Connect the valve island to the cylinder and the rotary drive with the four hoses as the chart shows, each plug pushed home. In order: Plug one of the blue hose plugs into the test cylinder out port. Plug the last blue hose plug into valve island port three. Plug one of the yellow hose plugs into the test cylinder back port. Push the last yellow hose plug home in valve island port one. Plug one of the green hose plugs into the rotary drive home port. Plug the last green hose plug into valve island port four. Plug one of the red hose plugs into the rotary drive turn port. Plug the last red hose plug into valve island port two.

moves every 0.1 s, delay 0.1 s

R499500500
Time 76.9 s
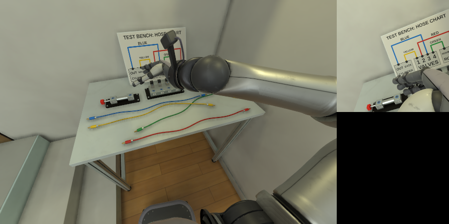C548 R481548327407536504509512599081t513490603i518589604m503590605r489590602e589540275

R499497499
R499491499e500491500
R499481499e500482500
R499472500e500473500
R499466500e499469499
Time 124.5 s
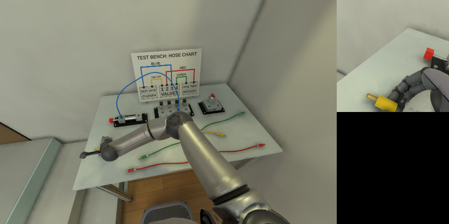C548 R414647316444582491483500598007t514522591i516546593m505536562r491533555e510579304

R500497500t501509497r500500498
R500494500m500500497r500500498
R500490500i501493497m500500497r500500498
R500488499r500500498e505496502
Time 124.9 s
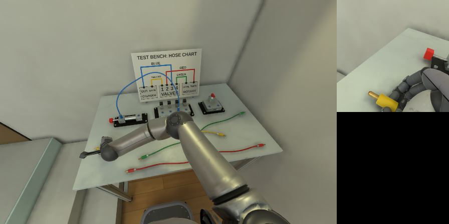C548 R414647316444582490483500598004t515525590i516546591m506536559r491534553e510578304

R500489499t501508497m500500497r500500498e505498502
Re502498501
Rm500500498r500501498
hold
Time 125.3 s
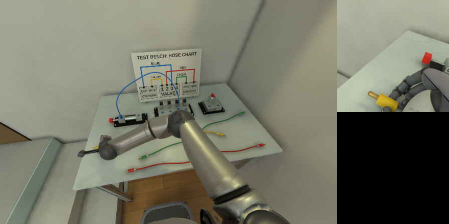C548 R414643316444582490483500598003t515526590i515547592m505536555r491534550e511577305

Rm500501498r500501498
hold
R500495500t501514493i503487491m500501500r500501499
R500486500t503521488i505481485
R502472502501499499500t503523486i505479483
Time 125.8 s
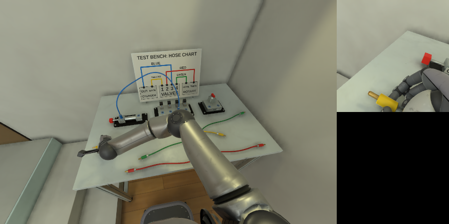C548 R414643316444582490483500598004t515526590i515547592m505537553r491535548e511577305

R505458504503498498500i505479483m500500499
R508449508506496494500r500500499
R511446511509493490500e510457498
R513450514512491486500
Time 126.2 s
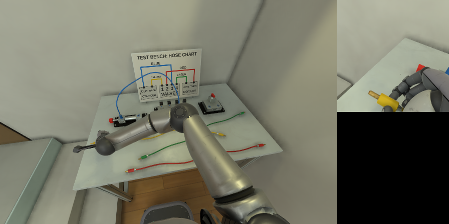C548 R415632317446583492481497598002t515527590i516546591m505538553r491536548e513569305

R515457515514489483500
R516465517515488482500
R516471518516488482500
R516476518516488483500
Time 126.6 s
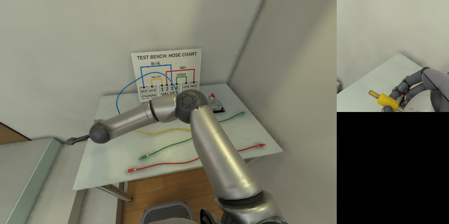C548 R419620322458591498471489595002t515527590i516546592m505537553r491536547e516555303

R516479518516489483500
R517483518515489482500
R517486518515489482500
R517488518515489482500
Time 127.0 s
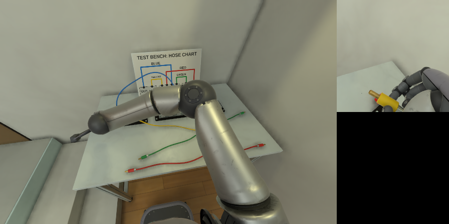C548 R425612328475596510456480588002t515527590i516546592m505537553r491536547e518547301

R518491519516489483500
R518493519516489483500
R518495519516489483500
R518496519515489482500
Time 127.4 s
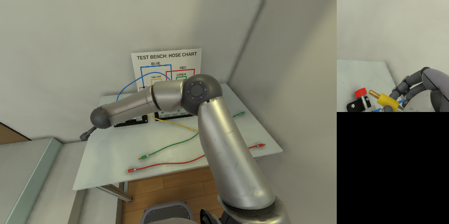C548 R431609335492597524442476578002t515527590i516546592m505537553r491536547e519543299

R518498519515489482500
R518500519515488482500
R518502520516488483500
R519504520516488483500
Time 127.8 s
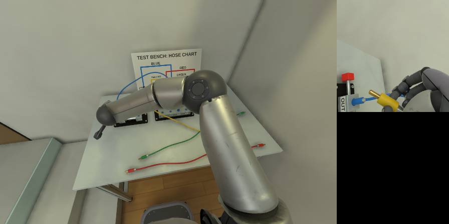C548 R438608342507591542427476564002t515527590i516546592m505537553r491536547e519540297

R519506520516489483500e502500500
R519508520516489482500
R519510521516489482500
R519513522516489482500
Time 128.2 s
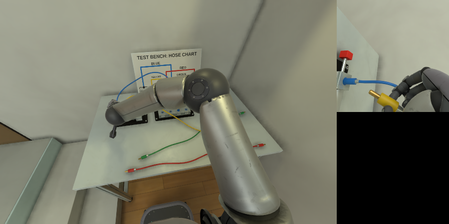C548 R444609349517579558416481550002t515527590i516546592m505537553r491536547e520539297

R519516522515489483500
R518520522515489483500
R518524522514489484500
R516526520512491486500
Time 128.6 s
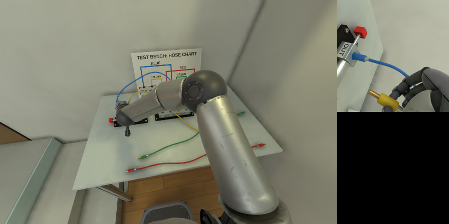C548 R450613357523565573408491537002t515527590i516546592m505537553r491536547e519541298

R513527518509493490500
R509525514
R506522511503498497500
R504517507e502516508
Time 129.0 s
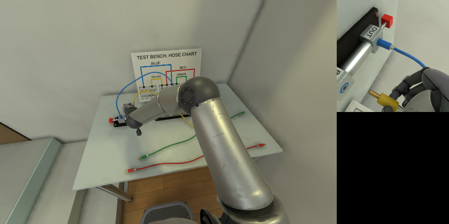C548 R455621364523553582404499528002t515527590i516546592m505537553r491536547e518546300

hold
hold
hold
hold
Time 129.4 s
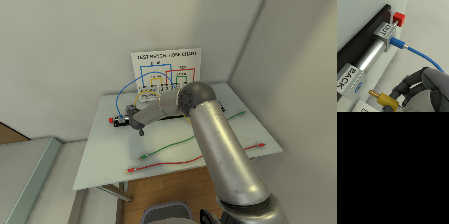C548 R456626365523552582404500528002t515527590i516546592m505537553r491536547e518550302

R500501502501500501500
R501504504502500503500
R502506505503500504500
R501508503503500504500
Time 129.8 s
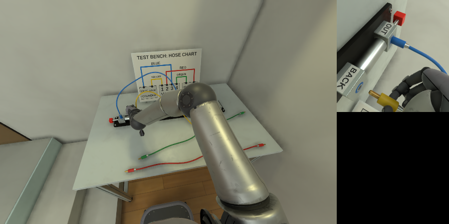C548 R456627367523551583404498528002t515527590i516546592m505537553r491536547e519551303

R501507501
R500506500
R500505499
R500505499
